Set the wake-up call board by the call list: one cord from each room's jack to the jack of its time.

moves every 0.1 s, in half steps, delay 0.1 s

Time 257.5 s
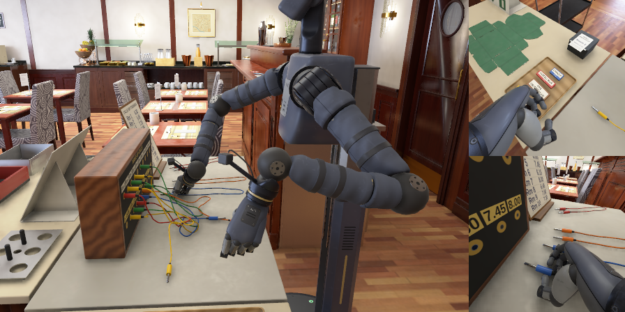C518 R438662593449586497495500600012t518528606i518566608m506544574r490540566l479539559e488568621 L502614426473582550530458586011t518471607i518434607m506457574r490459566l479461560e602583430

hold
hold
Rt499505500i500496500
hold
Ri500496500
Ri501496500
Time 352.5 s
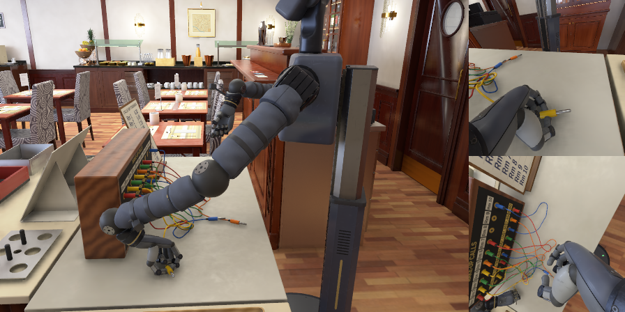C518 R482590591463541417487587548011t517529606i517566608m506543574r490541566l479539559e560561673 L459662462532589467429500430001t518466606i519443607m507457566r491460559l479460553e490584452

L527480499499500501500t502484491i503516491m500499498
L541470496499500504500t501488494i502512494m500499498r500499498
L555466496500500506500t501491496i502509496r500499498l500499499
L564464497501500507500t500489494i502511494m500499499
L567464497500500506500t501487493i503513493r500498499
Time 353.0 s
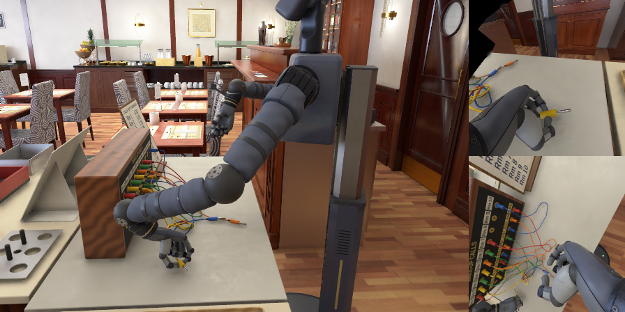C518 R482590591463541416487587548011t517529606i517566608m506543574r490541566l479539559e560561673 L468657462529589466429497430002t518466606i519443608m507456563r490459556l478459551e500582439

L559468498500500506500t501485491i503515491
L550472499500500506500t501483490i503516490
L528468500t502481489i504517489
L508456500499504501500t501483491i503516491
L500442500497514503500t501485492i502514492
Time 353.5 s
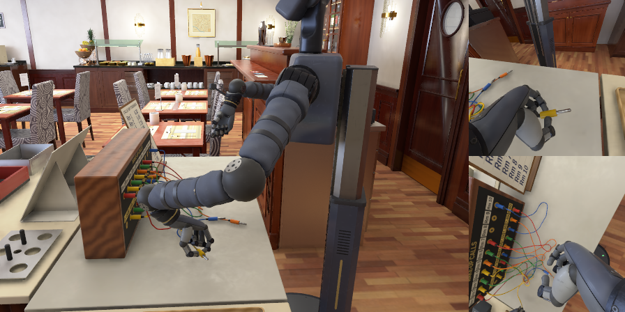C518 R482590591463541417487587548011t517529606i517566608m506543574r490541566l479539559e560561673 L482646461523591465428492431002t518466606i519443608m507455562r490457555l478459551e510574424

L500434503494522506500t500490495i502510495l500499500
L501446507493528507500t500491495i501509495
L503464511491532508500t500491496
L503480514493534510500i501509495
L501492516494534511500
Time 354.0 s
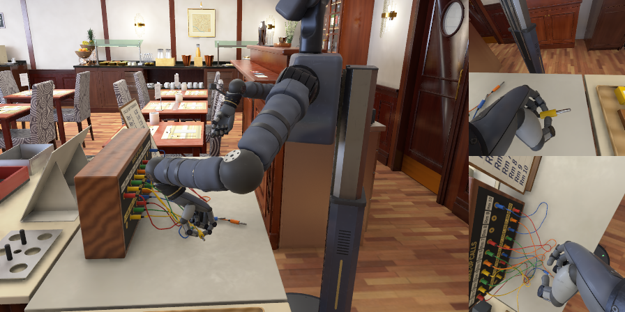C518 R482590591463541417487587548011t517529606i517566608m506543574r490541566l479539559e560561673 L482632463507589455414482452003t518466607i518443608m507455562r490457555l478458550e509568422

L503500517494534511500e483496508
L503502517494534511500e480492508
L503504517496534513500t500490495i501510495
L504506518496534513500t500491495i501509495
L505506520498534513500
